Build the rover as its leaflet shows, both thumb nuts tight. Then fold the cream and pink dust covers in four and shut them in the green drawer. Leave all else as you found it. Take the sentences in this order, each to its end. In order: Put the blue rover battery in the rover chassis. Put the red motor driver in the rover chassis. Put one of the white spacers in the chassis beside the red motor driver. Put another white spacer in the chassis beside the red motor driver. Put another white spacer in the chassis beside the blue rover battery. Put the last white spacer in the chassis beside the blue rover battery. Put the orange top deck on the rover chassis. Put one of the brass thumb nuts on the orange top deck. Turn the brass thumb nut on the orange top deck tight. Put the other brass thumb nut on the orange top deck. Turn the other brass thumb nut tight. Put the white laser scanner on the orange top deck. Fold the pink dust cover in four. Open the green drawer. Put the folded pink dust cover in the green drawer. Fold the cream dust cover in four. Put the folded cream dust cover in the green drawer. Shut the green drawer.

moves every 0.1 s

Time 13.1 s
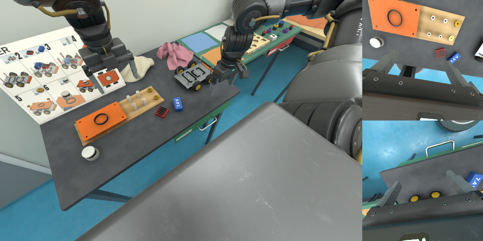C558 R541609363500600500419500441110e597522352 L444579340500600500581500559110e429492276 E464558

hold
R500498501500498500500 L496500497500498500500
R499496502500496500500 L491501492500495500500
R498492504500492500500 L484502485500491500500
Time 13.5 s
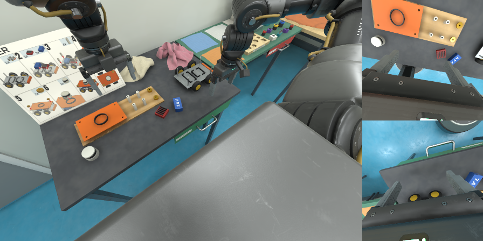C558 R541608364500600500421500438110e597522351 L442580338500600500578500562110e427491275 E464558

R498488506500487500500 L476502479500486500500
R497485507500484500500 L470502474500483500500
R497484508500483500500 L468503472500482500500
R497485508500483499500 L468503472500482500500
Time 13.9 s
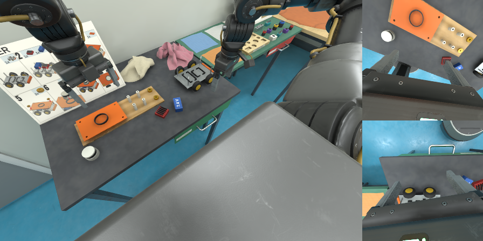C558 R540602367500600500437500422110e597519351 L430581327500600500561500579110e413488270 E464558

R498485508500483500500 L468503472500482500500
R497486508500483500500 L468503472499482500500
R497486509501483500500e495489499 L469503472499482500500
R495489509501483500500 L468503472500482500500
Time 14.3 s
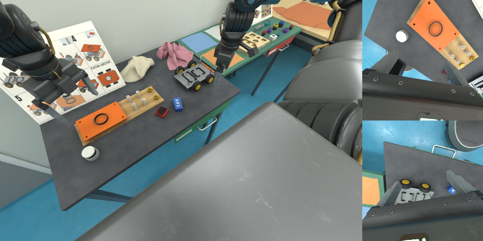C558 R539596371500600500458500409110e595516351 L417582316500600500538500592110e399487261 E464558

R494492509500484500500 L468503472500482500500
R493495510500484499500 L468503472500482500500
R493497511500483500500 L468503472500482500500
R492498511500483500500 L467503470499482500500
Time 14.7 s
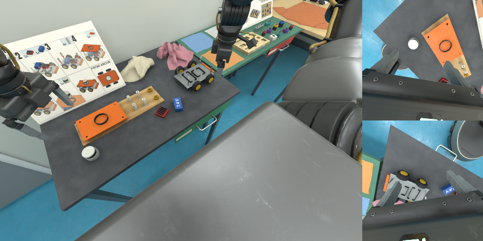C558 R536594375500600500481500402110e591513352 L404584304500600501513499599110e386488250 E464558

R492497510500483500500 L467503468499482500500
R492496510501483500500 L467504466500482500500
R492497510501483500500 L466504464500482500500e467511463
R492497510500484500500 L466504463500483500500
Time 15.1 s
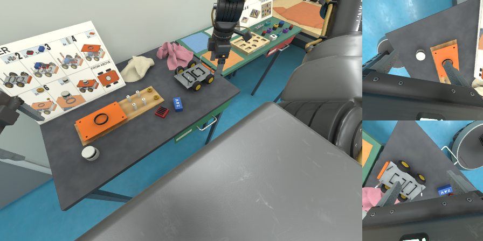C558 R532593379500600500506500400110e587511354 L390585290500600500487500599110e373490237 E464558

R493497510500484500500e488492502 L465504462499482500500
R493497510500484500500 L465504462499482500500e473517460
R493497511500484500500 L466503462500482500500
R493498509500486500500 L466504463500483500500
